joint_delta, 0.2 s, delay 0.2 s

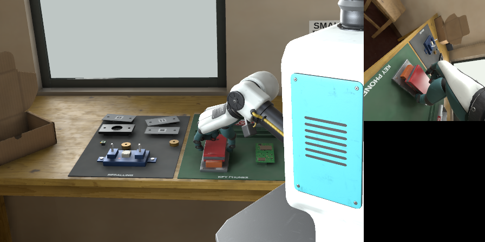R joints 18 17 106 22 -74 -40, 549 -318 823, 27 -33 -90, 79 61 2, 38, tips 15 11 124, 15 83 125, 6 44 74, -10 40 66, -22 39 60. Torso joints 298. Base. Camera -292 617 1429, 66 -64 -39, -71 -70 -5

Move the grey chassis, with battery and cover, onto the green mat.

R500499500499500500491t500506500i500495500m500500499r500500499l500500499 B500500500
